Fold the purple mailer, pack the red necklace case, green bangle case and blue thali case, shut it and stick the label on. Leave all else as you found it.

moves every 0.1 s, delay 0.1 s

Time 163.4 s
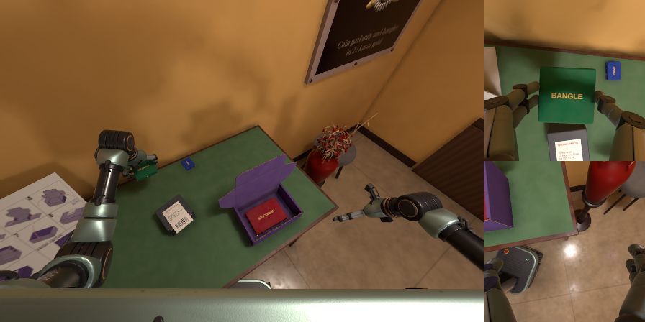C554 R608671316485593534592500540126t500404631i512595633m488595633e628589222 L398656355483595526583500556080t500553646i512456646m488456646e409619263 E500553

Lt500493500i500505500m500505500 B504434455
B504434455
B503434455
B503434455
B504440459
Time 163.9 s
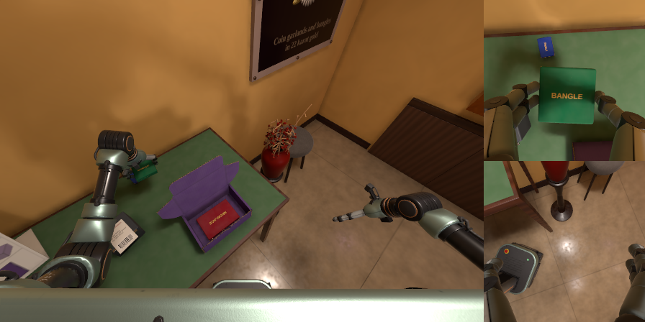C554 R608671316485593534592500540126t500404631i512595633m488595633e625589224 L398656355483595525583500556081t500553645i512455646m488455646e405619261 E500553

B504445463
B503454469
B503462474
B502472480
B502482488
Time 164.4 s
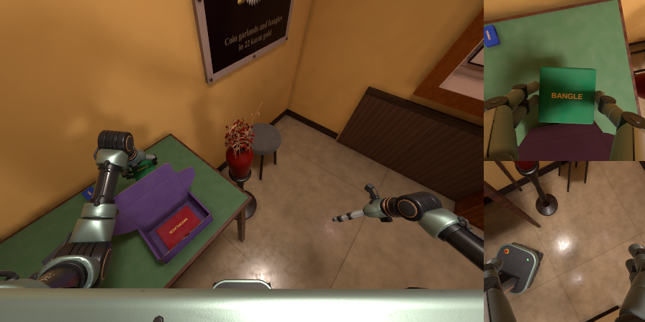C553 R607671316485593534592500540126t500404631i512595633m488595633e625589223 L397655355482595526583500556081t500553645i512455646m488455646e405619262 E500553

hold
hold
hold
hold
hold
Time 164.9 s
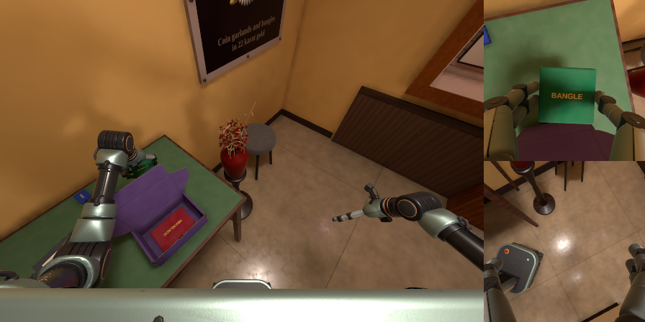C553 R608670317485593534592500540126t500404631i512595633m488595633e629589222 L398656355483595526583500556081t500553645i512455646m488455646e410619263 E500553

hold
hold
hold
hold
L501498500
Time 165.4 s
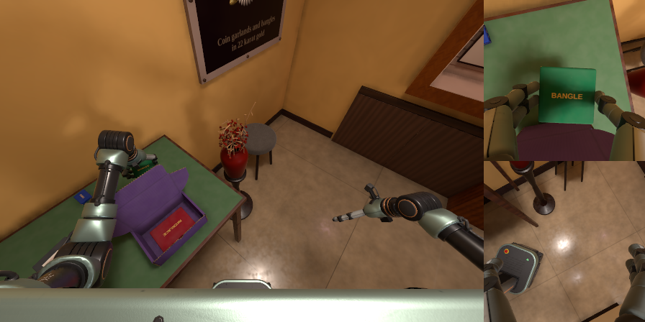C553 R608671317485593534592500540126t500404631i512595633m488595633e628589222 L398656355483595526583500556081t500553645i512455646m488455646e409619263 E500553

L518488504500501499500
L537478509
L547473512501501499500
L547474512500501499500
L546473511500501498500
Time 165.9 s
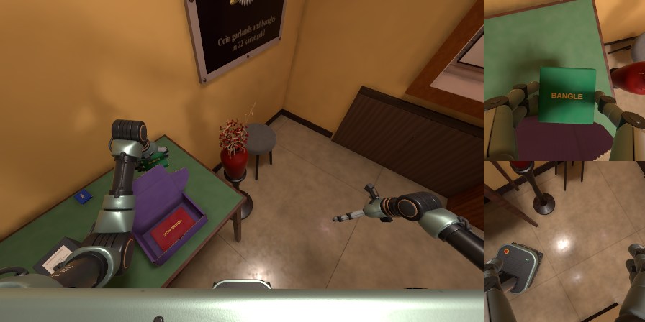C553 R608671317485593534592500540126t500404631i512595633m488595633e628589222 L416646360485595526584498555081t500553645i512455646m488455646e424620271 E500553

L544474511500501498500
L543475511500501498500
L544476510500501497500
L546479505500498491500
L546484499500494484500
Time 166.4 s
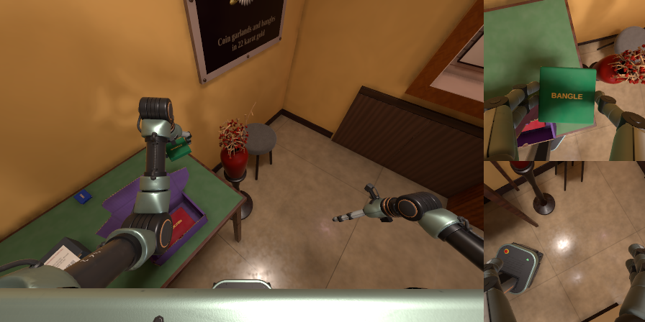C553 R608671316485593534592500540126t500404631i512595633m488595633e628589222 L440633366492596526583492555081t500553645i512455646m488455646e444616281 E500553

L541493490500492477500
L533504481500492473500
L525516470504499476500
L519523461509507483500
L514528455512514491500
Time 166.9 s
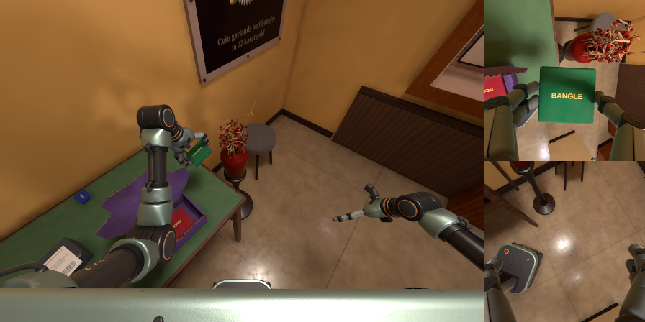C554 R608671316485593534592500540126t500404631i512595633m488595633e628589222 L459637354528591531571458556081t500553645i512455646m488455646e443624267 E500553

L506529455513517498500
L495530457509512504500
L485530460504504508500
L475529463499496511500
L468527466495491513500
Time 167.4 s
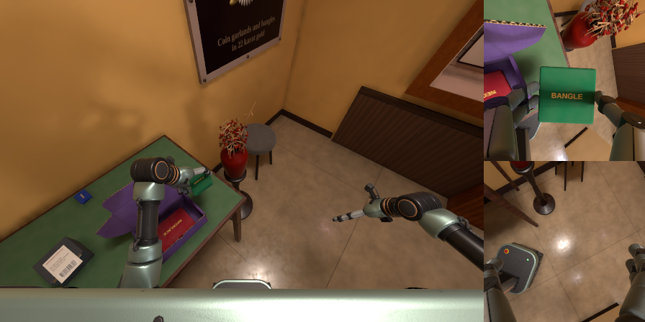C553 R608671317485593534592500540126t500404631i512595633m488595633e628590223 L457652335528588538582457539081t500553645i512455646m488455646e440631242 E500553

L465526468493487514500
L465525469493486514500
L466524470493486514500
L465525469493486515500
L466525470493486514500
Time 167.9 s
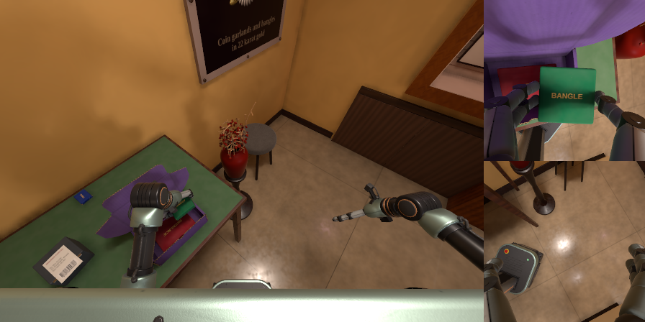C553 R608671317485593534592500540126t500404631i512595633m488595633e628590223 L438666318496595530577484561081t500553645i512455646m488455646e439631225 E500553

L468524472493487513500
L479514482496492509500
hold
L499500499
hold
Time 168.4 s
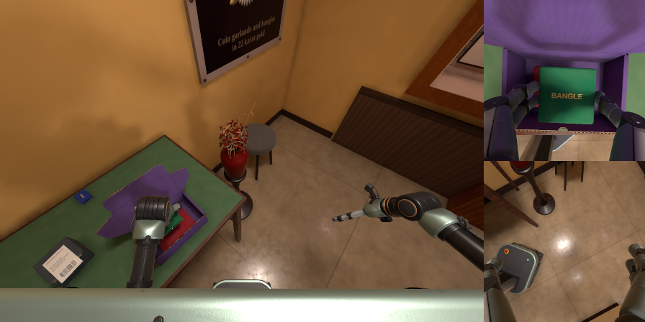C553 R608671317485593534592500540126t500404631i512595633m488595633e628590223 L427674309478595521569500573081t500553645i512455646m488455646e439630218 E500553

L499501499
L499511499
L499522499
L499526499
L499526499
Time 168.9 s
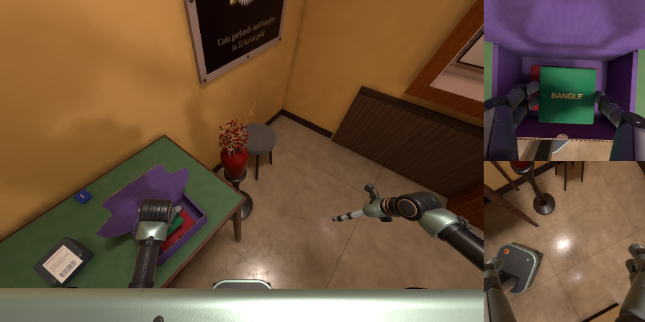C553 R608671317485593534592500540126t500404631i512595633m488595633e628590223 L427681309477595521569500573081t500553645i512455646m488455646e439630218 E500553

L499523499
L500518499
L500512499
L499508499
L499506499
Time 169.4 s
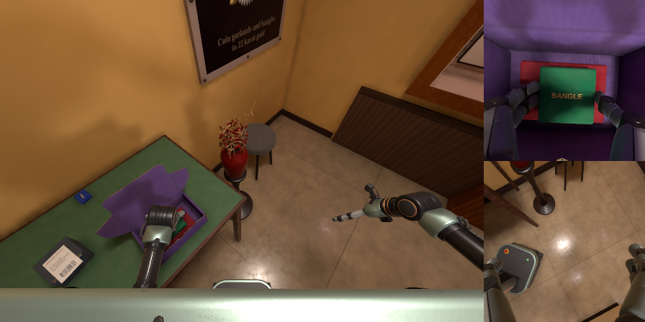C553 R608671317485593534592500540126t500404631i512595633m488595633e628590223 L427691309477595521569500573081t500553645i512455646m488455646e439630217 E500553

L499505499t500494501i500504500m500504500
Lt500498500i500501500m500501500
L499500499t500501500i500499500m500499500
Lt500502500i500498500m500498500
Lt500503500i500497500m500497500
Lt500504500i500495500m500495500
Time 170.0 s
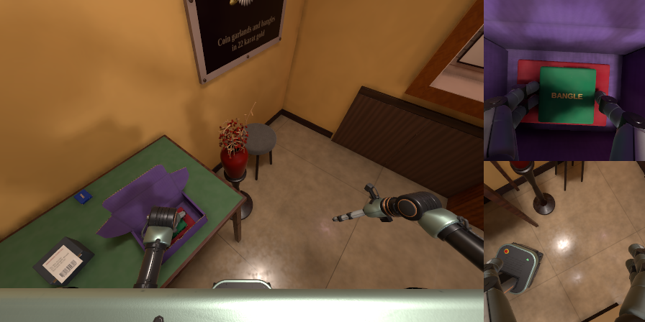C553 R608671317485593534592500540126t500404631i512595633m488595633e628590223 L427693309477595521569500573085t500556645i512453647m488454646e439630217 E500553

Lt500506500i500490500m500489500
Lt500502500m500491500
hold
L499500499500499500500t500498500
hold
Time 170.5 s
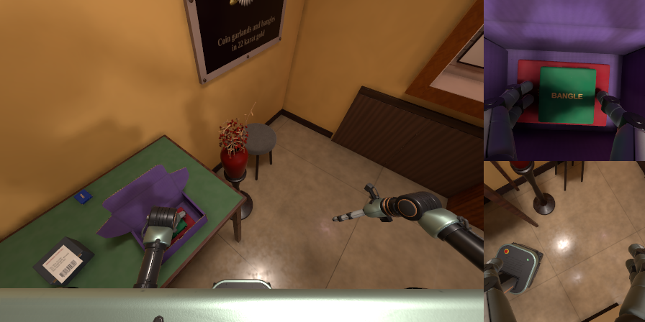C553 R608671317485593534592500540126t500404631i512595633m488595633e628590223 L427693309477595521569500573098t500559645i512444647m488444647e439630217 E500553

hold
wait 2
L500494499
L500485499
L499468499
L500453501501500499500t500499500m500501500
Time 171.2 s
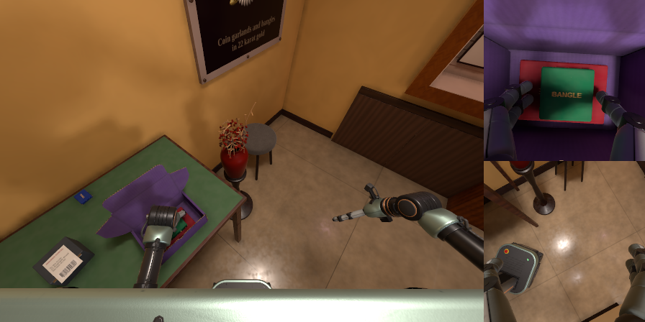C553 R608671317485593534592500540126t500404631i512595633m488595633e628590223 L427690309477595521568500573097t500558645i512444647m488444647e440630217 E500553

L502446505504500497500
L503447509506501495500t500498500i500501500
L504448512508501494500t500499500
L505448515510500493500m500501500
L506449515510500492500t500496501i500503501m500504501
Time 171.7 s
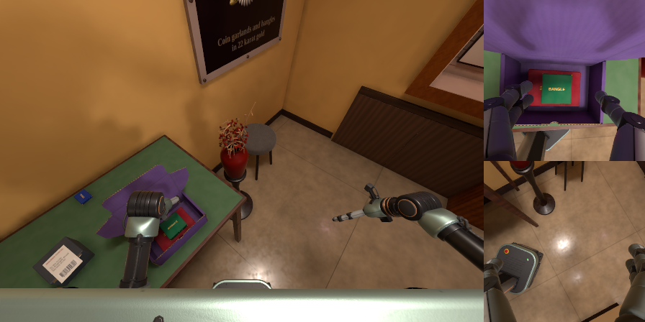C553 R608671317485593534592500540126t500404631i512595633m488595633e628590223 L429663313483594530568489572095t500557645i512444647m488444646e436630220 E500553

L507449515510500492500t500499500i500502500m500502500
L507448515510501492500t500497500i500503500m500503500
L506448515509501492500t500500499i500501500m500500499
L506448515509501493500t500497500i500502500m500502500
L505448516510500493500t500502500i500500499m500501500
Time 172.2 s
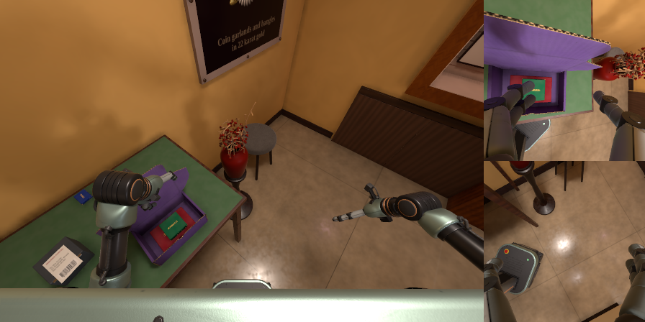C553 R608671317485593534592500540126t500404631i512595633m488595633e628590223 L434632323498588548565465567090t500554645i512447647m488447646e421629235 E500553

L499451518508501492500t500500501i500500499m500500501
L490457519504501493500i500501500m500501500
L475474518498501497500t500499500m500501500
L464493516493501500500i500500501m500501500
L457505514489501501500t500499499i500501500
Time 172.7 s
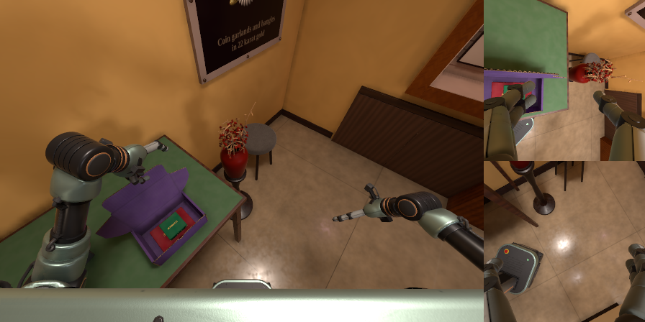C553 R608671317485593534592500540126t500404631i512595633m488595633e628590223 L430612332506584554562454564088t500554646i512448646m488449647e396617250 E500553

L454513512487501502500
L451518512486502504500t500498500m500501500
L451520511485502504500t500494500i500504500m500505500
L450520512485501504500t500498500i500502500m500501500
L450520512485501505500t500495500i500504500m500503500
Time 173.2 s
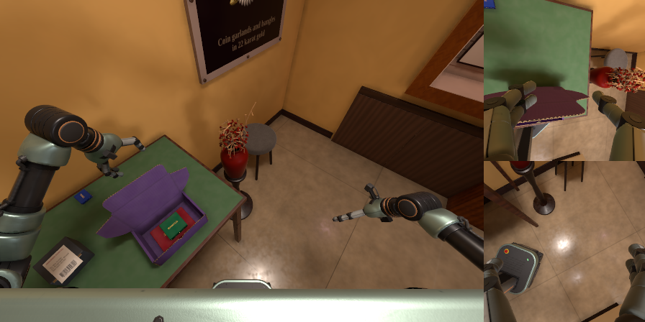C553 R608671317485593534592500540126t500404631i512595633m488595633e628590223 L406620339503595532566474571084t500551645i512450646m488450647e381602254 E500553

L451520512485502505500t500501500i500499500m500499500
L451521511485502504500
L452523511486501504500i500499500m500499500
L454527510487501505500
L461533506490501505500t500498500i500502500m500502500
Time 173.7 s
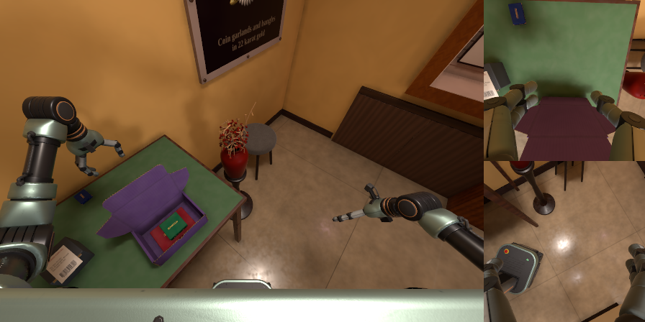C553 R608671317485593534592500540126t500404631i512595633m488595633e628589222 L379632345497600504568499573082t500550645i512451647m488451647e388601269 E500553

L469540502494501504500t500494500i500505500m500505500
L477547498499501504500t500498500i500502500m500501500
L486551494504501503500t500494500i500505500m500504500
L493553491506500502500t500501500i500501500m500501500
L496555490508500502500t500497500i500504500m500504500
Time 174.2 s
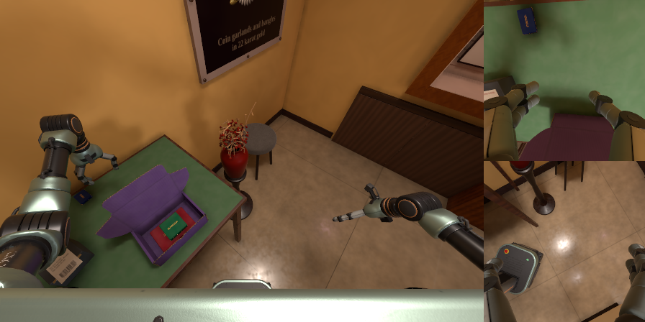C553 R608671316485593534592500540126t500404631i512595633m488595633e629589222 L363657346492600497569508572073t500545645i512455646m488454647e392604271 E500553

L498554491509500502500t500502500i500501500m500501500
L498555490508500501500t500501500i500499500
L498542493506500501500m500499500
L499521496
hold
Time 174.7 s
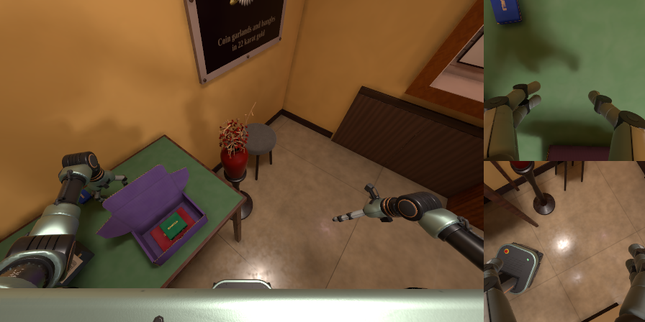C553 R608671317485593534592500540126t500404631i512595633m488595633e628589223 L361683342490599509569501572073t500546645i512455646m488456647e394610264 E500553

L500498499501500500500
hold
L500499498
hold
L500499499 B503502502
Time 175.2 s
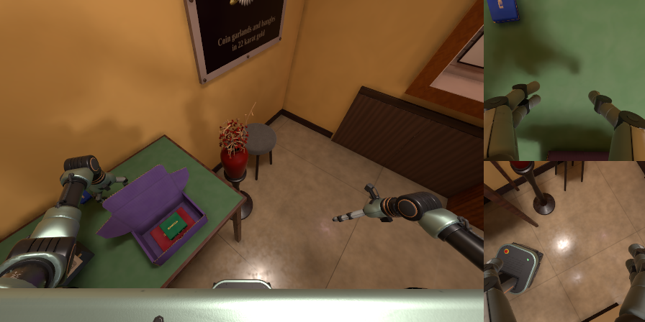C553 R608671317485593534592500540126t500404631i512595633m488595633e628589223 L361683342490599510569500572074t500546645i512455646m488455647e394610263 E500553

B511508509
B523517517
B533526525
B542533532
B545536535
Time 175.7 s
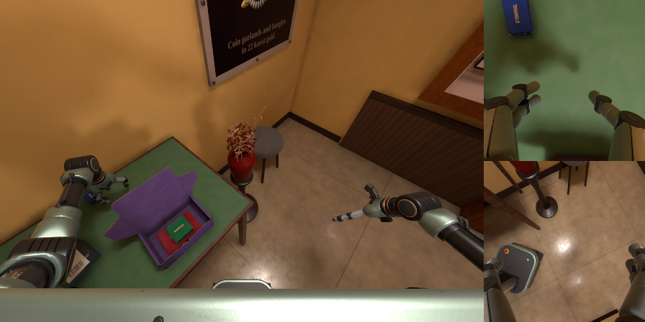C553 R607671318484593535592500540126t500404631i512595633m488595633e624590229 L360682343490599510569500572074t500546645i512455646m488455647e389610267 E500553

B546536535
B542533533
B535527528
B527521522
B515512513
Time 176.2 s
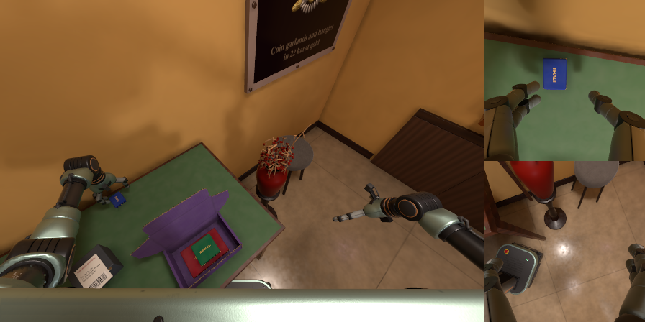C554 R608670316485593534592500540126t500404631i512595633m488595633e629589223 L362684341490599509569500572074t500546645i512455646m488455647e393610262 E500553

hold
hold
hold
hold
hold
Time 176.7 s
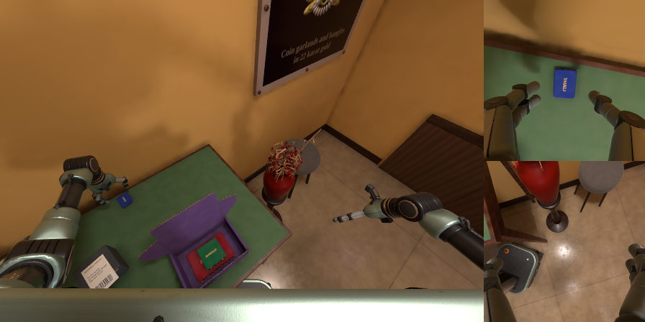C553 R608671317485593534592500540126t500404631i512595633m488595633e628589223 L361683342490599510569500572074t500546645i512455646m488455647e393610264 E500553

hold
hold
hold
hold
hold
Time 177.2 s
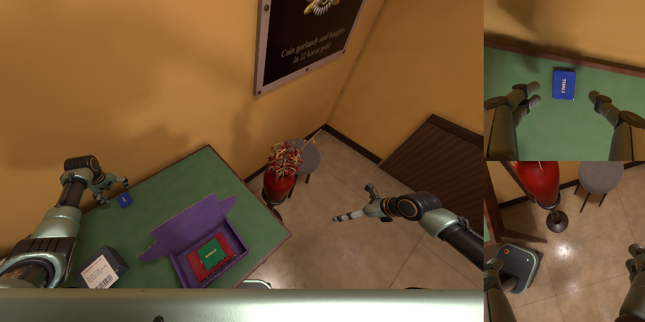C553 R608671317485593534592500540126t500404631i512595633m488595633e629589222 L361684342490599510569500572074t500546645i512455646m488455647e394610263 E500553

L500508498
L500518499
L500523499
L500521499
R500499499 L500512499
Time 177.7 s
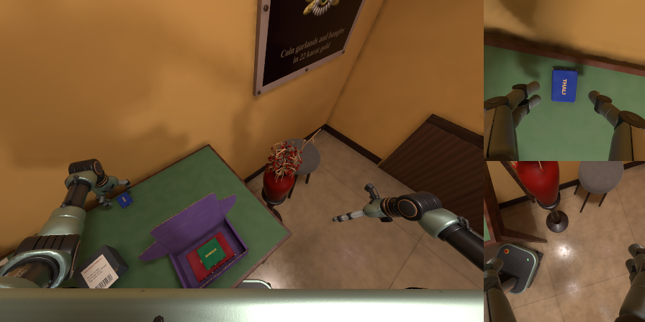C553 R608671317485593534592500540126t500404631i512595633m488595633e628590222 L361690342490599509569500572074t500546645i512455646m488455647e396610265 E500553

L501503499
hold
L500499498
L500500499
L500506499
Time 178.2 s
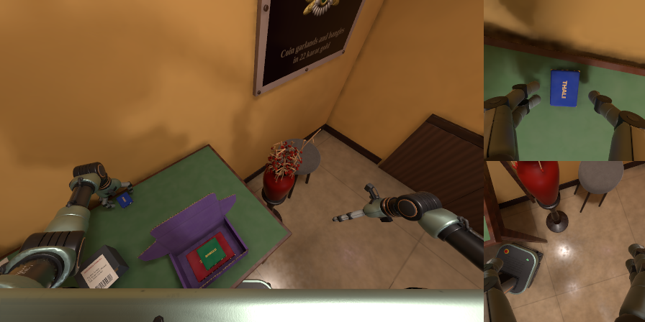C553 R608671317485593534592500540126t500404631i512595633m488595633e628590223 L361693342490599510569500572074t500546645i512455646m488455647e397611267 E500553

L500511499
L500513499
L500511499
L500506499
hold
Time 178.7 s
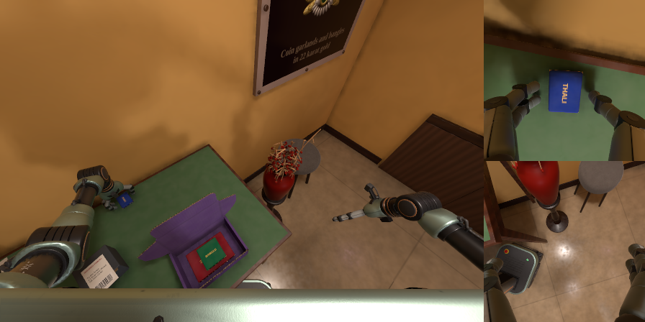C553 R608671317485593534592500540126t500404631i512595633m488595633e628590222 L361699342490599510569500572074t500546645i512455646m488455647e399610270 E500553

hold
Lt500496500i500504500m500504500
Lt500488500i500512500m500512500
Lt500488500i500512500
Lt500488500i500512500m500512500
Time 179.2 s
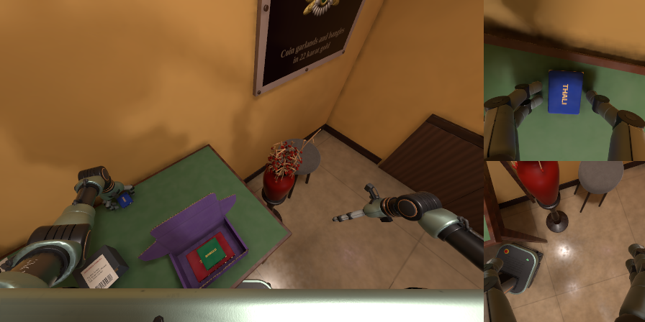C553 R608671317485593534592500540126t500404631i512595633m488595633e628590223 L361699342490599510569500572061t500539646i512461647m488462647e399610270 E500553

Lt500497500i500502500m500503500
Lt500490498i500507499m500508499
Lt500483495i500513497m500513497
Lt500478493i500517496m500517495
hold
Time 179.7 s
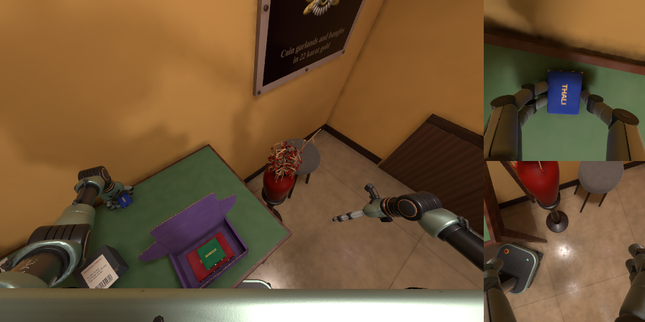C553 R608671317485593534592500540126t500404631i512595633m488595633e628590222 L361699342490599510569500572046t500532645i512468646m488468647e399610270 E500553

Lt500478494i500518496m500518496
hold
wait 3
L500498499
hold
hold
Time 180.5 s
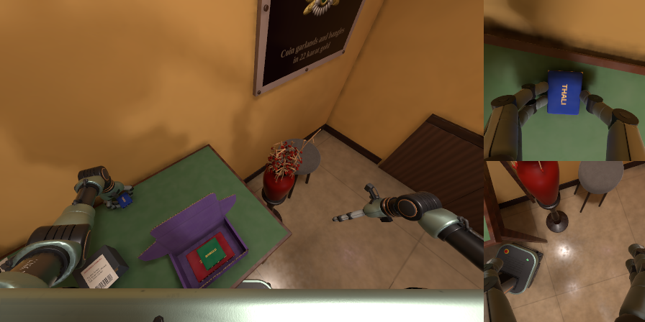C553 R608671317485593534592500540126t500404631i512595633m488595633e628590222 L361699342490599510569500572046t500532645i512468646m488468646e399610270 E500553

hold
L500496499
L501490499
L500480499
L500471499
L499465499
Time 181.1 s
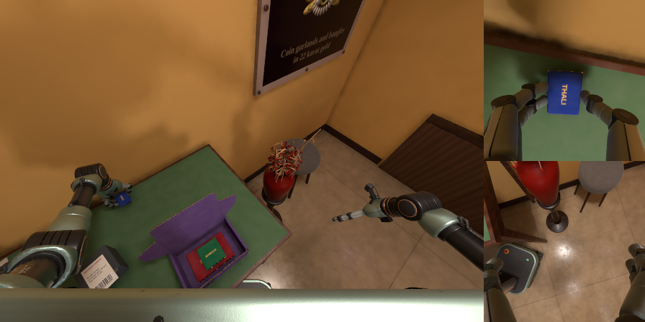C553 R608671317485593534592500540126t500404631i512595633m488595633e628590222 L361693342490599510569500572046t500532645i512468646m488468646e398611267 E500553

L500462499
L500456499t500480494i500517496m500517496
L500457499
L500471499t500481495i500516497
Lm500516496
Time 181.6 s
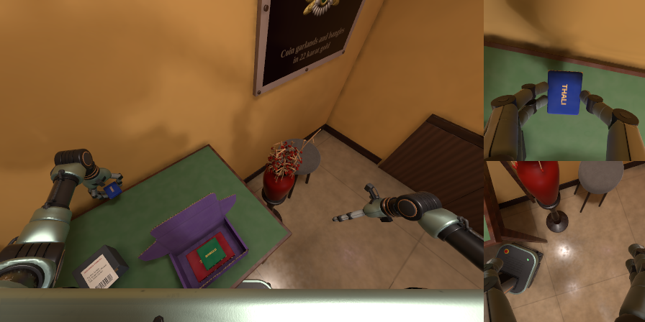C553 R608671317485593534592500540126t500404631i512595633m488595633e628590223 L361672342490599510569500572046t500532645i512468646m488468646e390608260 E500553

L500498499
hold
hold
B497493504
B492482512
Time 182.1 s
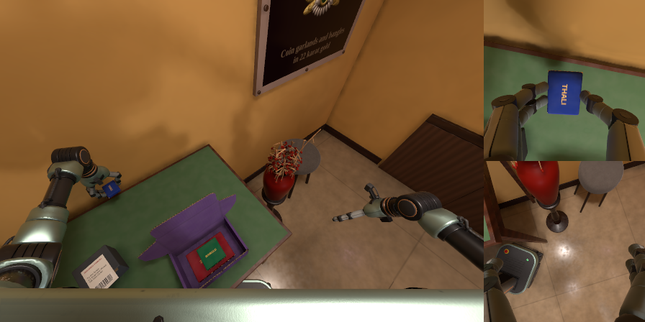C554 R608671317485593534592500540126t500404631i512595633m488595633e629590222 L362672342490599510569500572046t500532645i512468646m488468646e390608259 E500553

B486468520
B482457526
Lt500482496i500515497m500515497 B479448531
B477444535
B476443536
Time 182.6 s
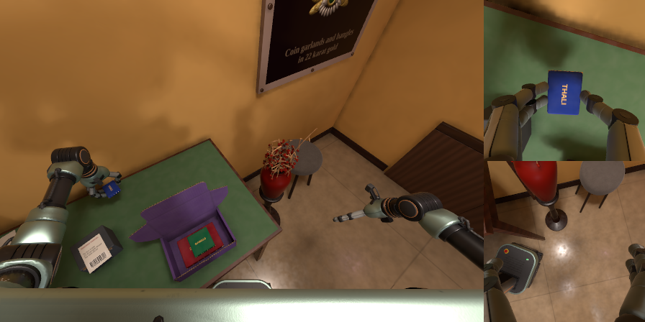C553 R608671317485593534592500540126t500404631i512595633m488595633e629589223 L362671342490599510569500572046t500532645i512469647m488468646e389608260 E500553

B478447533
Lt500482495i500514497 B481452530
Lt500483495m500514497 B484461525
L497502500 B488472518
Lt500483496 B493485510
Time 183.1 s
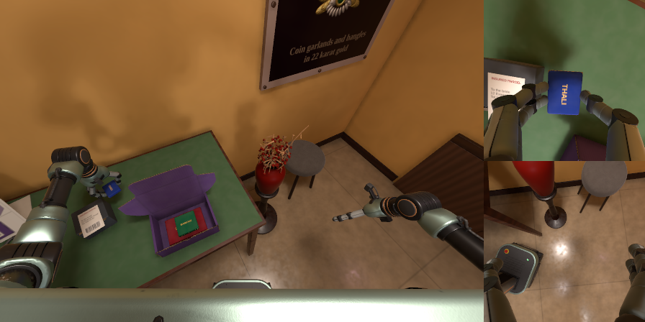C553 R607671317485593534592500540126t500404631i512595633m488595633e627590223 L361671342490599510569500572046t500532645i512469646m488468646e388608261 E500553

hold
hold
hold
hold
hold
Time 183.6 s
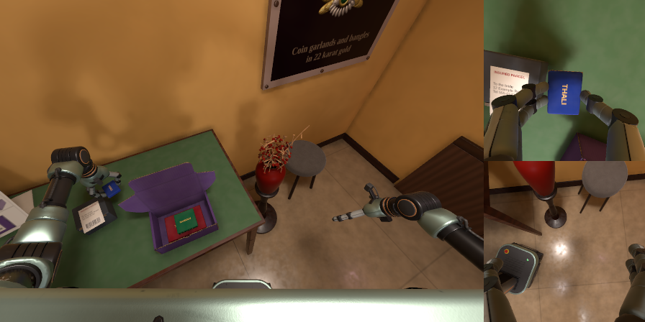C554 R608670317485593534592500540126t500404631i512595633m488595633e629590222 L362672342490599510569500572046t500532645i512469646m488468646e391608260 E500553

hold
hold
hold
hold
L496501477499502506500
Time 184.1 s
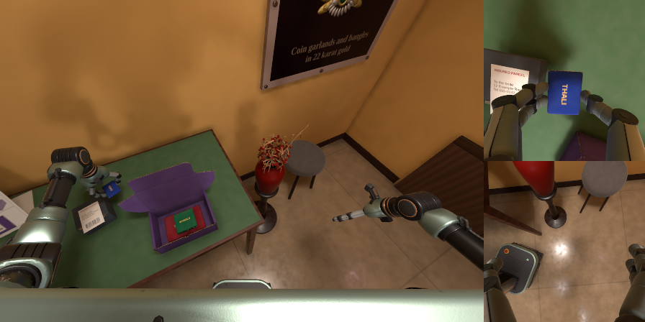C553 R608671317485593534592500540126t500404631i512595633m488595633e628590223 L361671342490599510569500572046t500532645i512469646m488468646e389608260 E500553

L494500454497504513500
L494500443496505515500
L495500444496505515500
L499501446496505514500
L505501450496505512500
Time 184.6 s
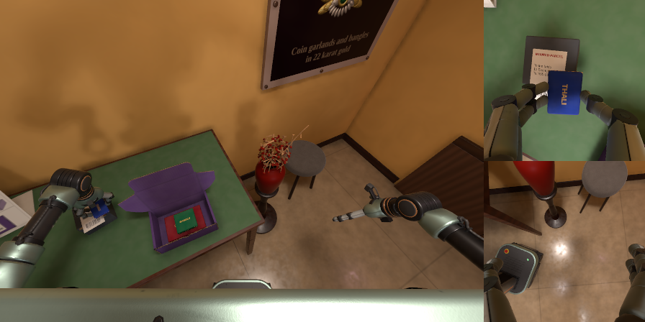C553 R608671317485593534592500540126t500404631i512595633m488595633e628590223 L358672315465594506572523566046t500532645i512469646m488468646e379604234 E500553

L518500455496505508500
L531499462498504503500
L543497472500504498500
L549497482501504495500
L551497489501503493500
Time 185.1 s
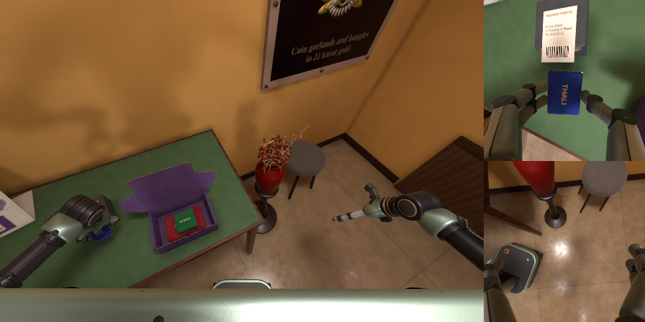C553 R608671317485593534592500540126t500404631i512595633m488595633e628590223 L373671298461592507576528559046t500532645i512469646m488468646e376598220 E500553

L552497492502503492500
L552497492502503491500
L552497491502503491500
L551497494502504492500
L552498499502504492500
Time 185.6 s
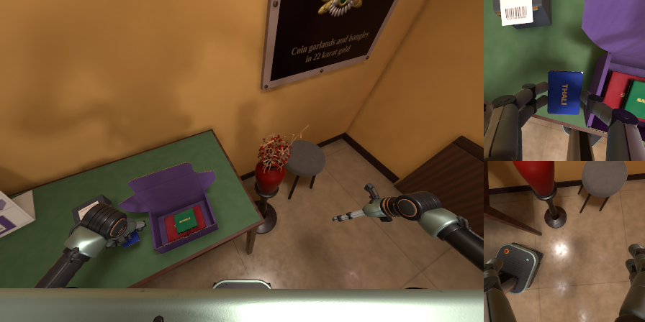C553 R608671317485593534592500540126t500404631i512595633m488595633e628590223 L402670294475596512582514555046t500532645i512469646m488468646e389609212 E500553

L550500508501505492500
L549503517500505493500
L543505526499506494500
L539507534499506495500
L535508539498507495500
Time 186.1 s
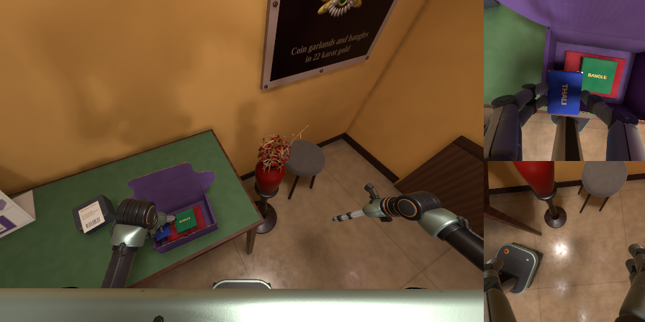C553 R608671317485593534592500540126t500404631i512595633m488595633e628590223 L429672304490598514589502546046t500532645i512469646m488468646e430629218 E500553

L531508537498506496500
L518504522499504498500
L506500507
hold
hold
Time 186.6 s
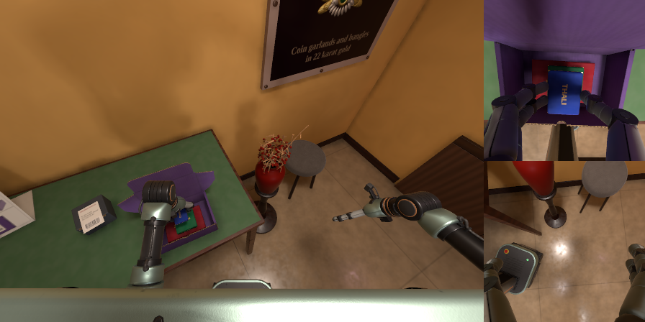C553 R608671317485593534592500540126t500404631i512595633m488595633e628590222 L438674314494599512592501540046t500532645i512469646m488468646e442631229 E500553

hold
L499500500
L499507500
L499518499
L499525498
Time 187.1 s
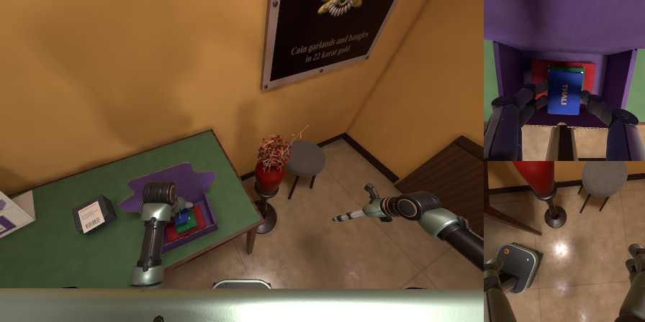C553 R608671317485593534592500540126t500404631i512595633m488595633e628590223 L438677315494599512592500540046t500532645i512469646m488468646e442631229 E500553

L499524498
L499519499
L499512499
L499507499
L499506500
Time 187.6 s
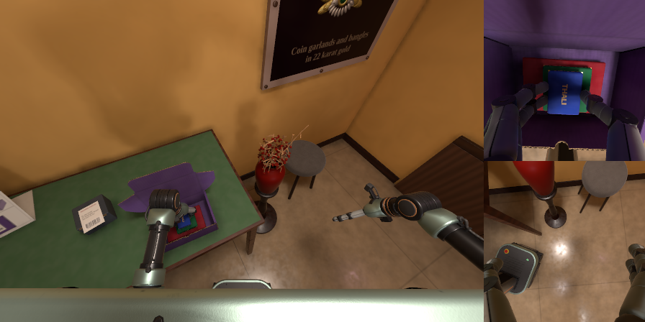C553 R608671317485593534592500540126t500404631i512595633m488595633e628590223 L438687314494599512592500540046t500532645i512469646m488468646e441631228 E500553

L499504499t500491498i500507499m500507499
L499502499t500501500i500501500m500501500
L499500499t500502500i500499500m500499500
Lt500502500i500497500m500497500
Lt500503500i500496500m500496500
Lt500507500i500493500m500492500
